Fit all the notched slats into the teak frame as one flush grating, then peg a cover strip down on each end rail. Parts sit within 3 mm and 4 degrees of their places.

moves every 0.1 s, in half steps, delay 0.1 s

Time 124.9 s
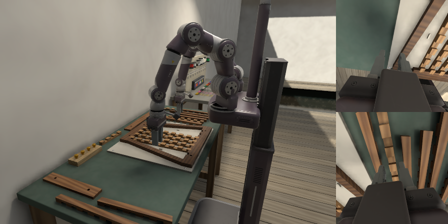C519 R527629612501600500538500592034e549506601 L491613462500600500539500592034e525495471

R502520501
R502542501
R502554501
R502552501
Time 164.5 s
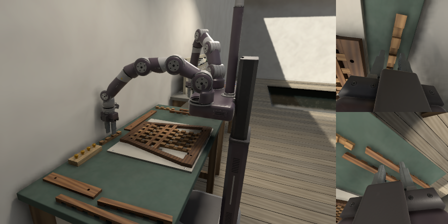C519 R553613666500600500592500539034e564492639 L419633530500600499411500546034e473533519

L498538499
L501520498
L501508498
hold
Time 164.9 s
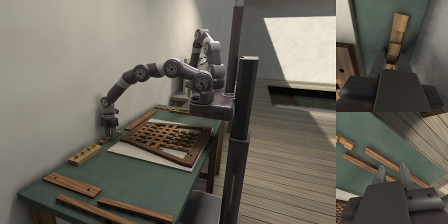C519 R553613666500600500592500539034e564492639 L418641530500600499411500546034e471541519

hold
L503498500500500500466
hold
hold
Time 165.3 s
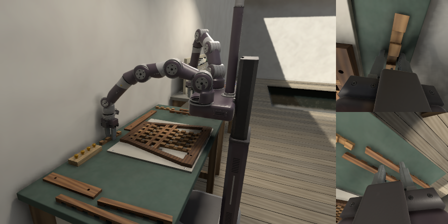C519 R553613666500600500592500539034e564492639 L418642530500600499411500546023e471541519

L501498498
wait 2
L501484498
L503468497500502500500
L511444491500508500500
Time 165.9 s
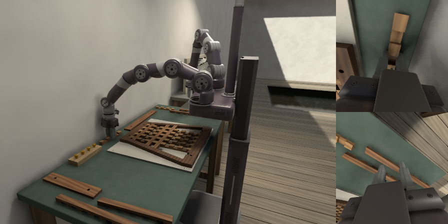C519 R553613666500600500592500539034e564492639 L418641530500600499411500546022e471540519

L520428480503516500500
L541432462504534498500
L561450442504550498500
L571474430504558498500
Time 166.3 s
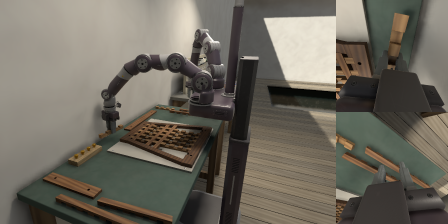C519 R553613666500600500592500539034e564492639 L422628526499600501418499558022e475526516

L573492428504562498500
L574498429504562498500
L574498429504562498500
L576500428504562501500
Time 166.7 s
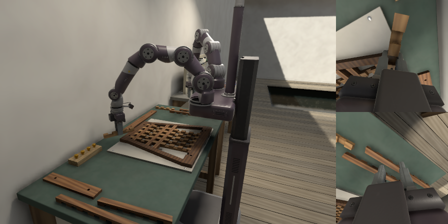C519 R553613666500600500592500539034e564492639 L438625511500600505451496587022e482514507

L576500428504562501500
L576502428504562501500
L574504429504562501500
L573506431506562502500
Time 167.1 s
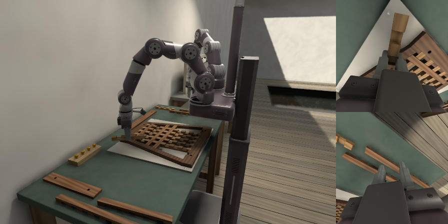C519 R553613666500600500592500539034e564492639 L453625496502600508495493600022e488509496

L568508434506558502500
L551506454504542501500
L532502472502526501500
L516500487500512500500
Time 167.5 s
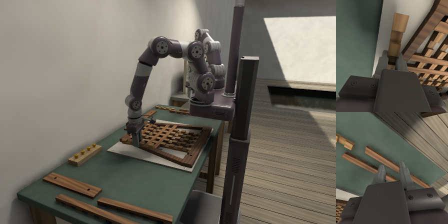C519 R553613666500600500592500539034e564492640 L467627482504599511536488592022e494508486

hold
hold
hold
hold
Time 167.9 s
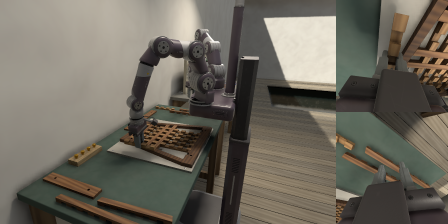C519 R553613666500600500592500539034e564492639 L468627482504599511539489591022e494508485

B497498500
B487493500
B474487500
B462481500
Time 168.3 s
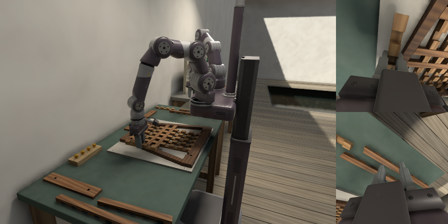C519 R558613666501600500592499539034e570492640 L473628482505599511539488591022e501508486

B454476499
L507496501 B449474499
B449475500
B455477500
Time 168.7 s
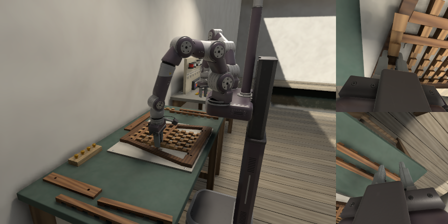C519 R581613668500600500592500539034e588492641 L495627484504599511539489591022e518507487

B464481500
B476488500
B489495500
hold
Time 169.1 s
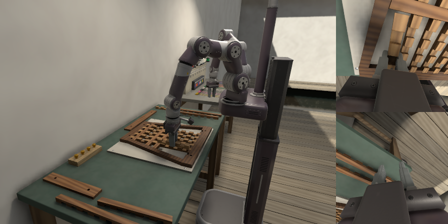C519 R597613669499600500592501539034e606492643 L511626485504599511539489591022e536508488

hold
hold
hold
hold
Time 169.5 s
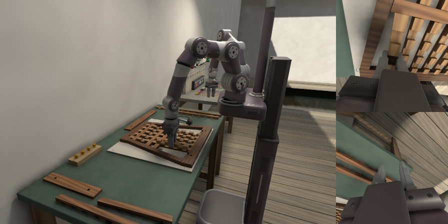C519 R595613669500600500592500539034e606492643 L509627485505599511539488591022e536508488

hold
hold
hold
L500506500
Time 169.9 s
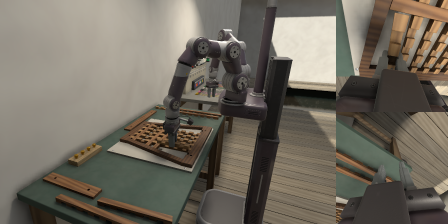C519 R596613669500600500592500539034e606492643 L510627485504599511539489591022e536508489

L502514501
L502516501
L500514500
L503510500
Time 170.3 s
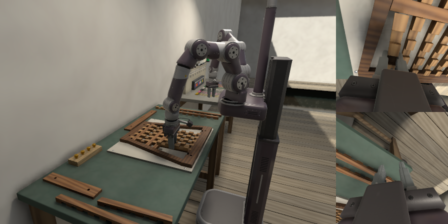C519 R596613669500600500592500539034e606492643 L510630485504599511539488591022e535511488

L503502500
hold
hold
hold
hold
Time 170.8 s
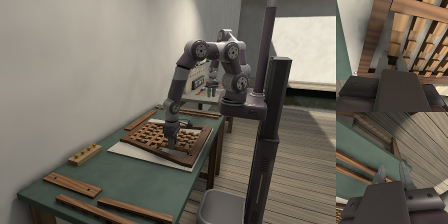C519 R596613669500600500592500539034e606492643 L510631485504599511539488591022e535511488

hold
hold
L502498501
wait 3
L501508498
L503518497
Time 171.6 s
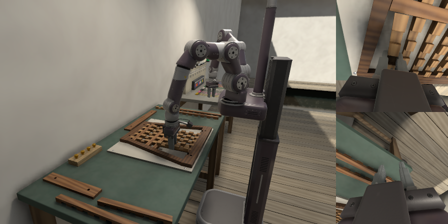C519 R596613669500600500592500539034e606492643 L510631485504599511539488591022e535511488

L503516497
L503508497
L502502494
L502502491
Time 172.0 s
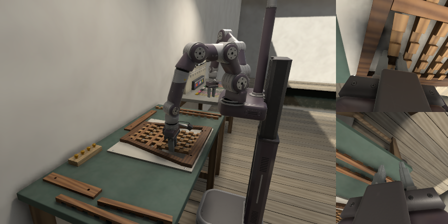C519 R596613669500600500592500539034e606492643 L510634485504599511539488591022e533513487

L504506493492498503500
L503510497485498505500
L503516500485500505500
L503516500488500505500
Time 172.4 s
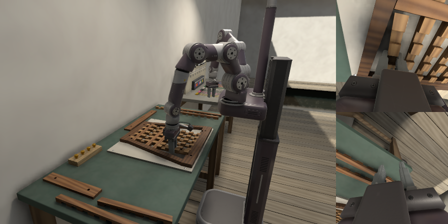C519 R596613669500600500592500539034e606492643 L510636484502600505539494592022e533514488

L503512500
L503508503499502502500
hold
hold
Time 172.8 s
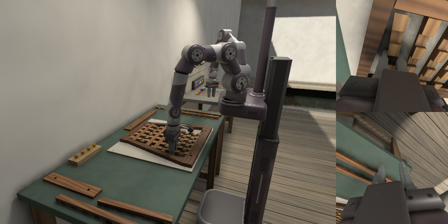C519 R596613669500600500592500539034e606492643 L510639484500600500539500592022e532516490

hold
L503500500500500500510
L503500500500500500508
hold
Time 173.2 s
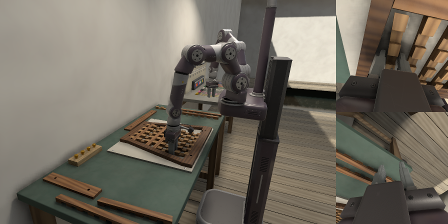C519 R596613669500600500592500539034e606492643 L510639484500600500540500592032e531516490

hold
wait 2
R490500499500496500500 L501488498
R473504498500492500500 L500474497
R440510496500482500500 L495452490
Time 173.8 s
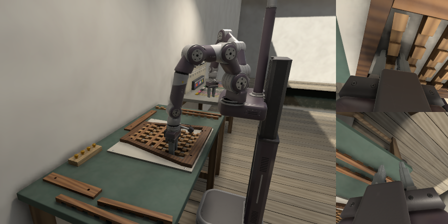C519 R595613669500600500592500540034e606492643 L510638484500600500540500592030e532515490

R410514494500474500500 L487434478500500500505
R390516492500468500500 L470426453
R386516491500466503500 L452424427
R384516490500466503500 L442428411
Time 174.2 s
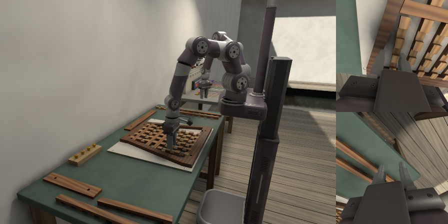C519 R577616668501600500584499555034e594497642 L507625479499600499540501592035e536506489

R383518491500466503500 L441438406
R385518493500466503500 L442462408
R386518494499466502500 L447482414
R385522493499466502500 L463494439
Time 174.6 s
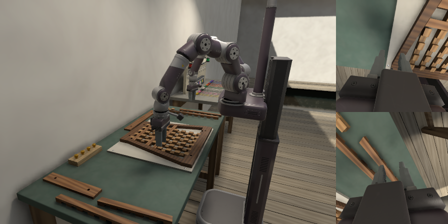C519 R552620666501600500567499574034e579505640 L494613460500600500540500592035e536505481

R385524493500466503500 L479498466
R389526494500468503500 L493498486
R400526496500470503500
R428518498500478503500
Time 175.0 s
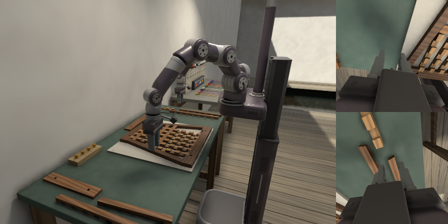C519 R527625665501600500547500588034e566518637 L488612451500600500539500592035e534510476

R459510499500486503500
R483502498
hold
R500498503
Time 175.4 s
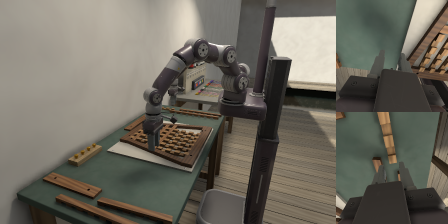C519 R516628664501600500536500593034e561526636 L488612451500600499539501592035e534509476

hold
hold
L502498501
R503498500
R504498501
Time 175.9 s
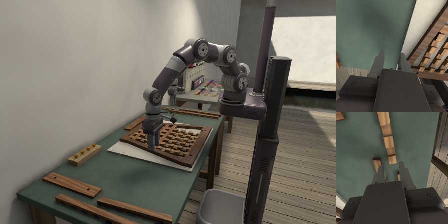C519 R516628664500600500537500593034e561527636 L488612451500600499539501592035e534509476

R506498502 L503498503
hold
hold
hold
B504500500
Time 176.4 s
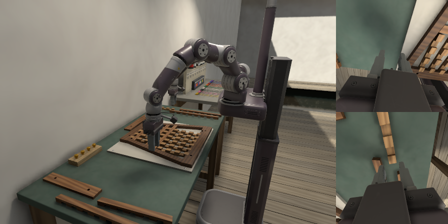C519 R516628665500600500537500593034e561526636 L488612451500600499539501592035e534509477

B515499500
B529499500
B538499500
R492506506 B539499500
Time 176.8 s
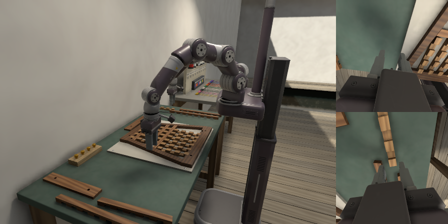C519 R512627667500600500537500593034e556527639 L484612453499600500539501592035e528510479

B531499500
B515499500
hold
hold
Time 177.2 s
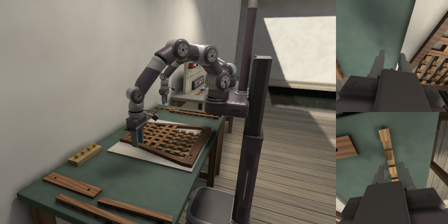C519 R497630673501600499536500593034e544526644 L469613460501600499539501592035e517509485

hold
hold
hold
hold
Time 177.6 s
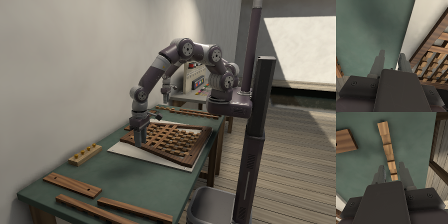C519 R500628672500600500537500593034e545527644 L472612459500600499539501592035e517509484

hold
hold
hold
R500520497
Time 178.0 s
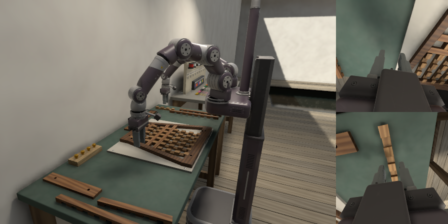C519 R500628672500600500537500593034e544526644 L471612459500600499539501592035e517509484

R497544497
R498554499
R501552498
R503538500
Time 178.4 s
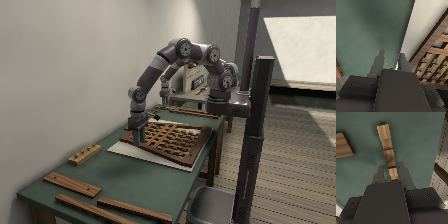C519 R499637672501600499537500593034e542535645 L471613459500600499539501592035e517509484

R503522500
R503508500
hold
hold
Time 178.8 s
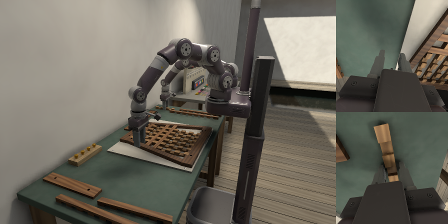C519 R499642672501600500537500593034e542537645 L471612459500600499539501592035e517509484

R503498500500500500466
hold
hold
hold
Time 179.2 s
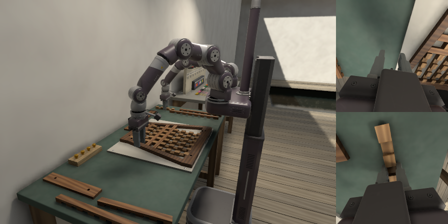C519 R499642672501600500537500593021e542537645 L471612459500600499539501592035e517509484

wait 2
R502486501
R503472500
R506448490
R512430474
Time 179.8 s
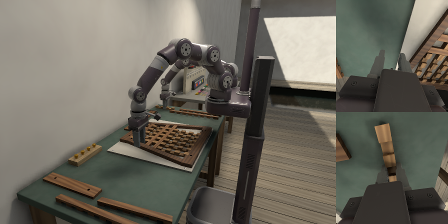C519 R499638672500600500537500593021e543532644 L471612459500600499539501592035e517509484

R521432442503500500500
R532446411504500498500
R538470392504500495500
R540490387503502497500
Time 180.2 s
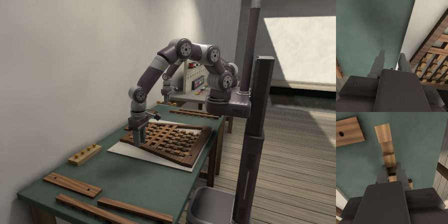C519 R504625657500600503537497593022e545515633 L471612459500600499539501592035e517509484

R541498385503502497500
R541498385503500497500
R541500385503500497500
R540500387503500497500
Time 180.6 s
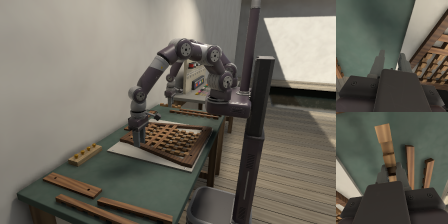C519 R511625636502600506537494593022e545509622 L471613459500600499539501592035e517509485

R541502385503500497500
R541504385503500497500
R542508388503502497500
R539508396501502498500
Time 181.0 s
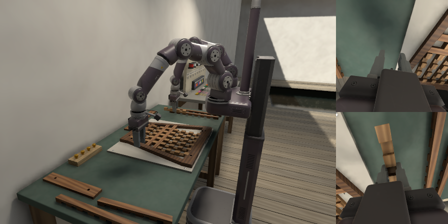C519 R520626608505599510537489592022e547505600 L471612459500600499539501592035e517509485

R527504426500500500500
R518504458500500500500
R510502482
hold
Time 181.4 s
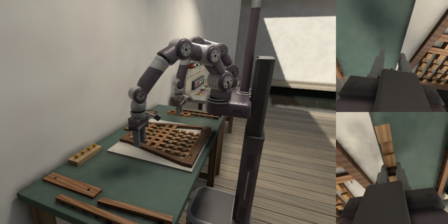C519 R525627594505599512538487592022e548506592 L471612459500600499539501592035e517509485

R503498500
hold
hold
B495506500
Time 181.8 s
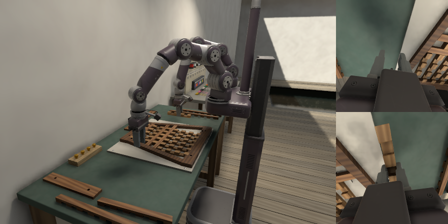C519 R525627594505599511538488592022e548505592 L471612459500600499539501592035e517509485

B485516500
B474527500
B467535500
B462540500
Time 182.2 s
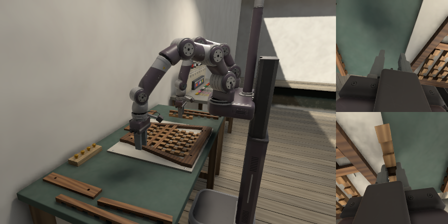C519 R529627585505599511538488592022e552505584 L475612450500600499539501592035e520509476

B460542499
B462540499
B468534500
B476526500
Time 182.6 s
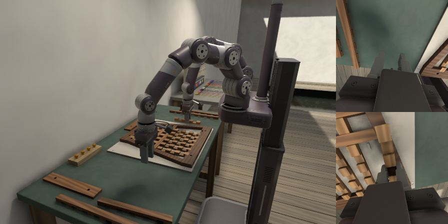C519 R538627560505599512538487592022e560505562 L484613425500600500540500592035e528509454

B486516500
hold
hold
hold
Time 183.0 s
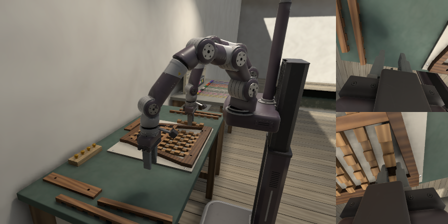C519 R541627554505599511538488592022e563505552 L486612419500600499540501592035e532509445

hold
hold
hold
hold
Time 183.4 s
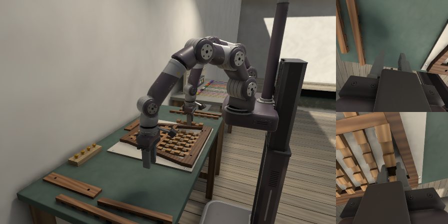C519 R540627554505599511538488592022e563505552 L486613419500600499540501592035e532509445

hold
R502506504
R502514501
R503518500
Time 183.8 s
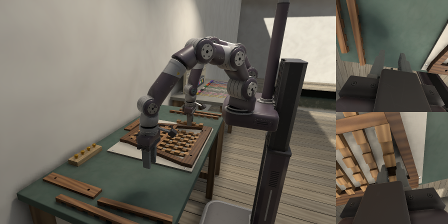C519 R540628554505599511538488592022e563506552 L486612419500600499540501592035e532509445

R503516500
R502510501 L503498500
R502502501
hold
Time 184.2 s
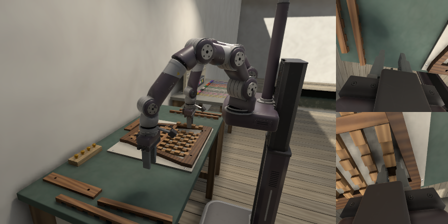C519 R540631554505599511538488592022e561509552 L486613419500600499540501592035e532509444

hold
R503508500
R503516500
R504514501
R503508500
